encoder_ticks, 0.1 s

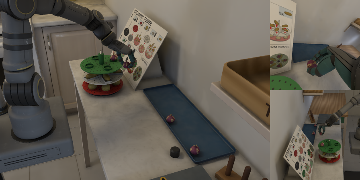R joints -72 2 -39 117 -45 51 115, 449 144 166, 20 17 -96, 64 -76 0, 24, tips 13 19 104, 17 57 105, 3 56 105. Torso joints 524. Base. Camera 145 -779 639, 29 80 -53, 94 -34 1
1228,2074,1608,3383,1533,2631,3356,24,13,19,104,17,57,105,3,56,105,524,0,0,2048

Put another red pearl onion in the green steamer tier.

1165,2039,1678,3402,1522,2724,3447,10,13,24,104,17,54,104,3,53,104,524,0,0,2048
